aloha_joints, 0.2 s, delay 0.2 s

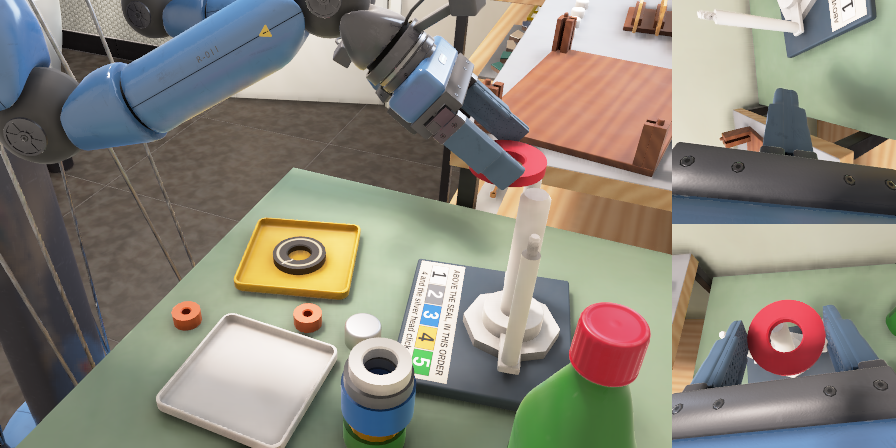R joints -15 11 108 -13 -68 -166, 645 -113 1107, 80 0 -60, 0 -100 0, 72. L joints -1 -5 109 31 -57 53, 555 108 1021, 70 -45 -56, -47 30 -83, 0. Torso joints 806. Base. Camera 644 -693 1418, -23 78 -58, 96 28 -1
[-0.025, -0.095, 1.910, 0.542, -0.989, 0.926, 0.00, -0.260, 0.191, 1.884, -0.224, -1.180, -2.895, 0.77, 0.806, 0.000, 0.000, 0.000]

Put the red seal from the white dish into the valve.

[-0.025, -0.096, 1.912, 0.543, -0.989, 0.925, 0.00, -0.267, 0.258, 1.706, -0.220, -1.063, -2.887, 0.72, 0.806, 0.000, 0.000, 0.000]
